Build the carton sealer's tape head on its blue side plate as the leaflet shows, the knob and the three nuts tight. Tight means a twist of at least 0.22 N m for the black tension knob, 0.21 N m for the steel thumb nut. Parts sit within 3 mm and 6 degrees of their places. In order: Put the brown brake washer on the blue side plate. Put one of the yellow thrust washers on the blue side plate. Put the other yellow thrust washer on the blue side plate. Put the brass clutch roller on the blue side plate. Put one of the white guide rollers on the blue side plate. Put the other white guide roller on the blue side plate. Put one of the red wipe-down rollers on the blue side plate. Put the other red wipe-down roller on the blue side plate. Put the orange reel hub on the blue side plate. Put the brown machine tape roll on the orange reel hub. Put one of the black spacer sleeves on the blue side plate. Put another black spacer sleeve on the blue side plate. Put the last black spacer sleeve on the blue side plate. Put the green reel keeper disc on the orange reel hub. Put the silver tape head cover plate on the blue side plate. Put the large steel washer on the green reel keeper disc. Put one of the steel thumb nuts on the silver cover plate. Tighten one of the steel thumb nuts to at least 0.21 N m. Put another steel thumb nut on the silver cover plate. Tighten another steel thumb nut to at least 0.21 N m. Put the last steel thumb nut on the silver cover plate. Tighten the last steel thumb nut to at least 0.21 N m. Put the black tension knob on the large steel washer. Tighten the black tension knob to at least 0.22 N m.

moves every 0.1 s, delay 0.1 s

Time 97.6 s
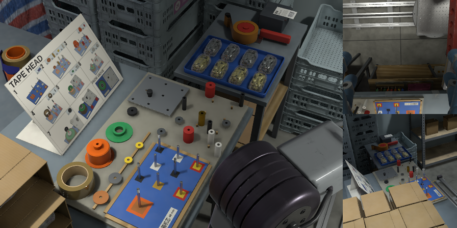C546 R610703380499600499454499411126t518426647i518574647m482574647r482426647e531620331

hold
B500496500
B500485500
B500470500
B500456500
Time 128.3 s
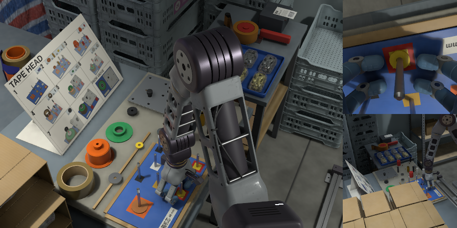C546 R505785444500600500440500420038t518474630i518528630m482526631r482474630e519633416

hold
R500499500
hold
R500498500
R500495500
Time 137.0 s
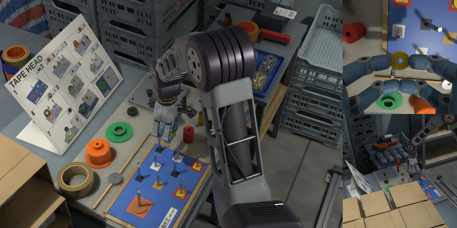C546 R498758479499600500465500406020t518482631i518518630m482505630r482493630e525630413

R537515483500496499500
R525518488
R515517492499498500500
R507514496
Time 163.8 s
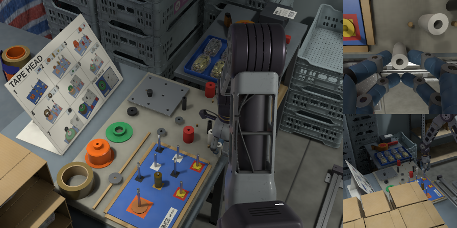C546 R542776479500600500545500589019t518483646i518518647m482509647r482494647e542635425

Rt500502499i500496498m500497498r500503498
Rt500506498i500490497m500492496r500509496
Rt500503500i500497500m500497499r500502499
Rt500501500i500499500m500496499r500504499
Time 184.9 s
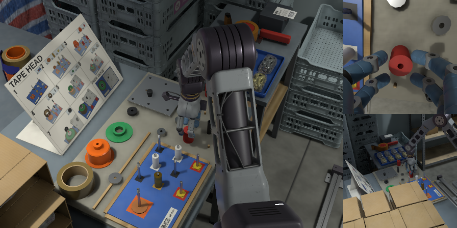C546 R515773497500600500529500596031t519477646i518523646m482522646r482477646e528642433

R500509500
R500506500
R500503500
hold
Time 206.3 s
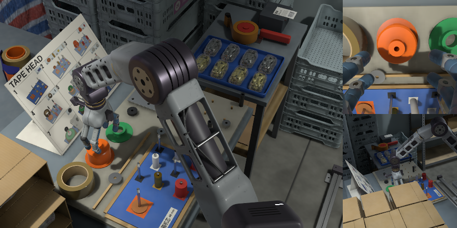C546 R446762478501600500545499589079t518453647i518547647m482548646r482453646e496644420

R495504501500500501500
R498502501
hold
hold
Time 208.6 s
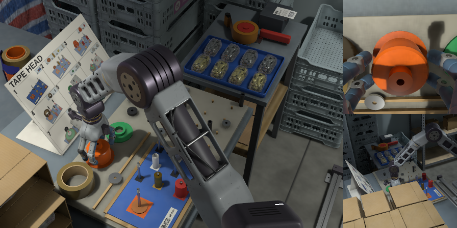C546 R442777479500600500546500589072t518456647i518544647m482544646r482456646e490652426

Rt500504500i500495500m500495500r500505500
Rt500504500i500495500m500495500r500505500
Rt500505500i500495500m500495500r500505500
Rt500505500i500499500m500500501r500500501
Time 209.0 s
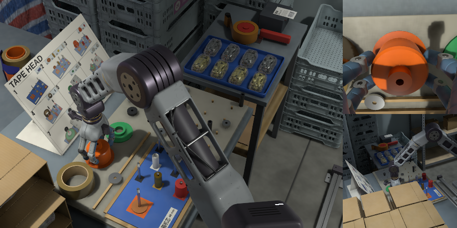C546 R443777479500600500546500589063t518460647i518540647m482539646r482460646e490652426

Rt500503500i500495500m500495500r500505500
Rt500508498i500486498m500486498r500514498
Rt500514498i500478496m500477496r500522496
Ri500478496r500522496
Rt500514498m500479496
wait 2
R500494500
R500486500
R502474498
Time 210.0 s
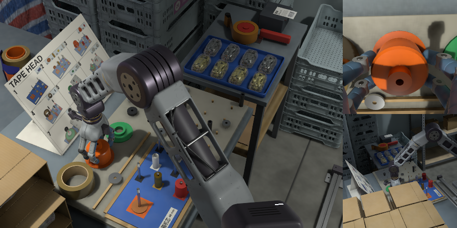C546 R443777479500600500545500589060t519462647i518538646m482538646r482462647e490652425

R505465494
R511457485
R518455475
R525460464
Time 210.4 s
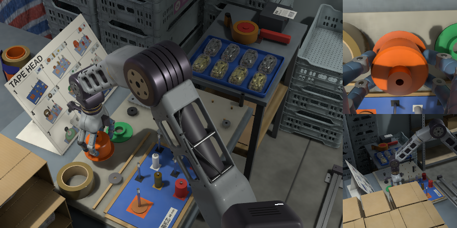C546 R445763476500600500546500589060t519462647i518538646m482538646r482462647e496644419

R530468458
R533477454
R535482453
R535488452
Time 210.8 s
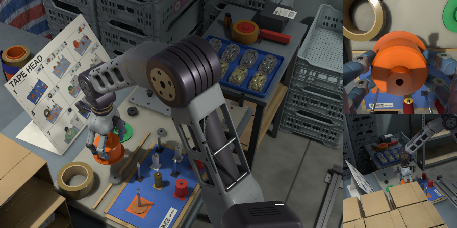C546 R456749460500600501546499589060t519462647i518538646m482538646r482462647e509630404

R535493452
R532498456
R528501462
R521504471
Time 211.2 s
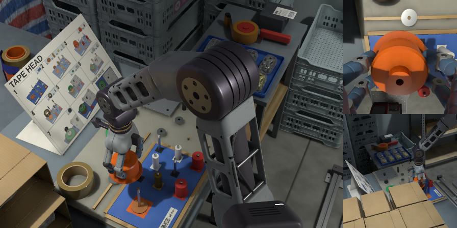C546 R470746440500600501546499589060t519462647i518538646m482538646r482462647e522623388

R515506479
R509507487
R505506493
hold
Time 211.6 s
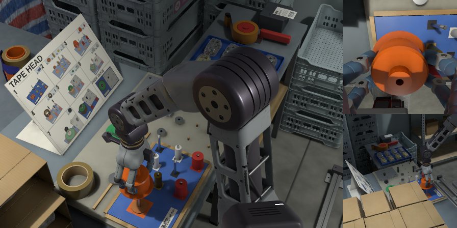C546 R477748431500600501546499589060t519462647i518538646m482538646r482462647e527621383

hold
R500500500
hold
hold
R500502501
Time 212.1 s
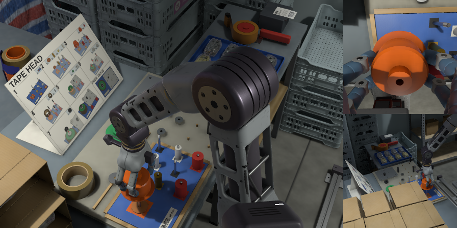C546 R478749430500600500546500589060t519462647i518538646m482538646r482462647e527621383

R501504501
R501505501
R500505500
R500505500
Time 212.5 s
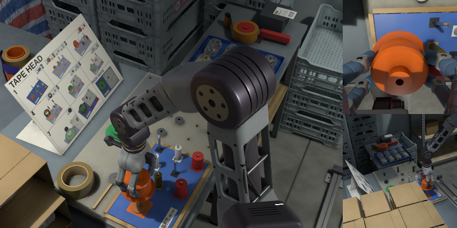C546 R478751431500600500545500589060t519462647i518538646m482538646r482462647e526621384

R500505500
R500505500
R500505500
R500505500
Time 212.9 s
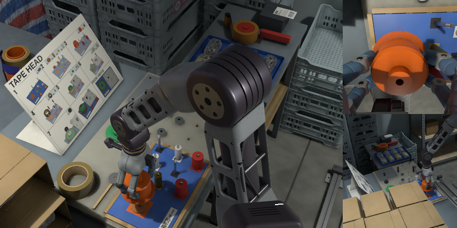C546 R478753430500600500546500589060t519462647i518538646m482538646r482462647e525621385

R500505500
R500505500
R500505500
R500505500
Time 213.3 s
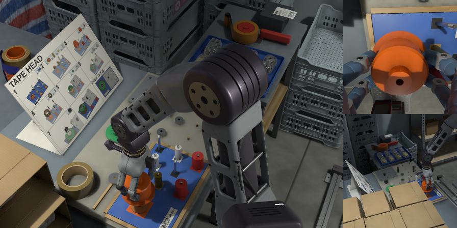C546 R478755431500600500545500589060t519462647i518538646m482538646r482462647e523622386

R500505500
hold
hold
hold
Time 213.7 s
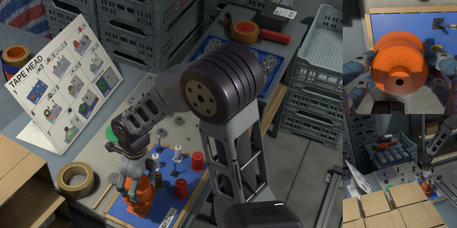C546 R478757431500600500545500589060t519462647i518538646m482538646r482462647e522622387

R500506500
R500512500
R500519500
R500522500
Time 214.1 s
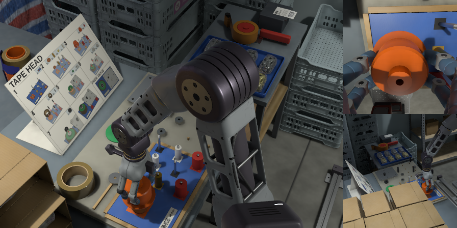C546 R478760431500600500545500589060t519462647i518538646m482538646r482462647e520623389

R500525500
R500523500
R500518500
R500514500
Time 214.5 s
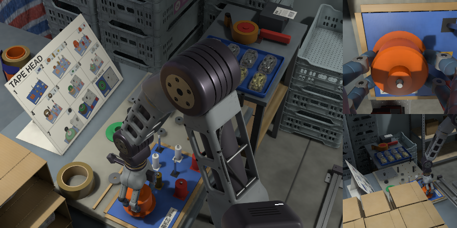C546 R478770431500600500546500589060t519462647i518538646m482538646r482462647e514626395

R500509500
R500506500
R500503500
hold
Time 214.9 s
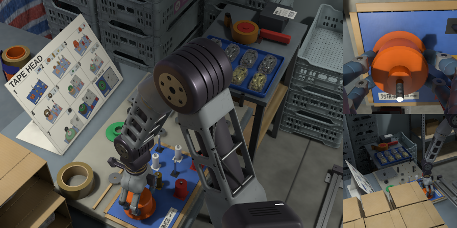C546 R478774430500600500545500589060t519462647i518538646m482538646r482462647e511628398

hold
Rt500507499i501489499m501489499r501511499
R500500500t500500499i500499500m500499500r500501500
Rt500499500i500501500m500501500r500499500
hold
Rt500499500i500501500m500501500r500499500
Ri500501500m500501500
Rt500495500i500505500m500505500r500495500
Rt500492500i500509500m500509500r500491500
Rt500490500i500511500m500511500r500490500
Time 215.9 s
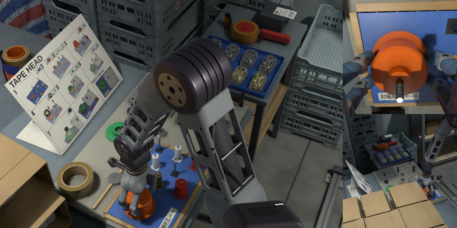C546 R478774431500600500545500589067t519458646i518541647m482541647r482459647e511628398

Rt500490500i500511500m500511500r500489500
Rt500490500i500511500m500511500r500489500
Rt500489500i500511500m500511500r500489500
Rt500488500i500511500m500512500r500489500
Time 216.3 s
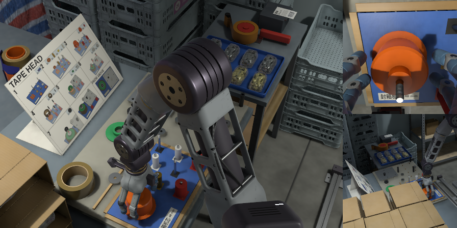C546 R478774431500600500545500589092t519446647i518554647m482554647r482446647e511628399

Rt499491500i500510500m500510500r500490500
hold
Rt500498500
hold
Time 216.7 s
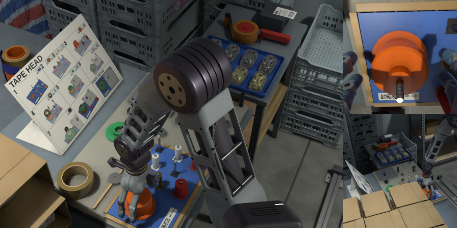C546 R478774431500600500545500589117t518434647i518567647m482566647r482433647e511628399

hold
hold
hold
R500497500
R500493500
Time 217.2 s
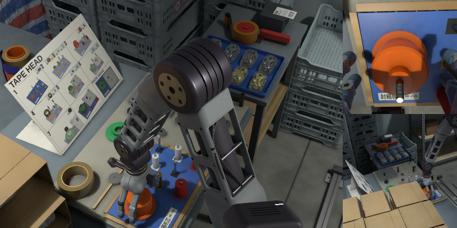C546 R478774431500600500545500589119t519433647i518567647m482567647r482432647e511628399

R500485500
R500475500
R496464502
R489456505
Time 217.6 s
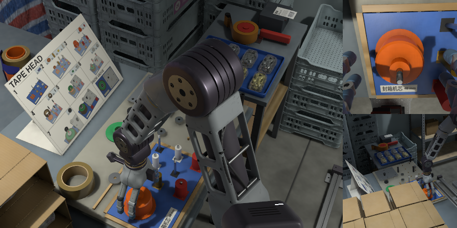C546 R478766431500600500545500589119t519433647i518567647m482567647r482432647e515626394

R475462510500501500500
R457477517499502500500
R445493522499503500500
R441501524500503500500
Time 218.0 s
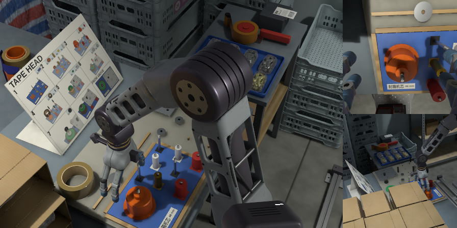C546 R465753436500600500547500588119t519433647i518567647m482567647r482432647e518624390

R441506524500503500500
R442512523500502500500
R448516521500502501500
R456520518500502501500
